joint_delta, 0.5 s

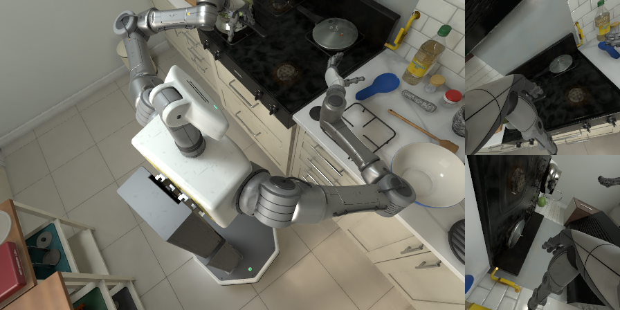R joints 47 47 -64 109 -23 -45 10, 731 -113 1125, 95 -25 -20, 27 96 9, 104, tips 9 -10 133, 25 112 135, 6 113 135, -11 113 131. L joints 59 78 -35 134 70 -90 67, 571 289 1248, 0 0 -100, -100 0 0, 104, tips 9 10 133, 25 -112 135, 6 -113 135, -11 -113 131. Torso joints 816. Base. Camera -70 -340 1975, 26 37 -89, 65 -75 -13

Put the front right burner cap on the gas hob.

R532426501510750216912500t500500500i500500500m500500500r500500500 L500500500500501500500500
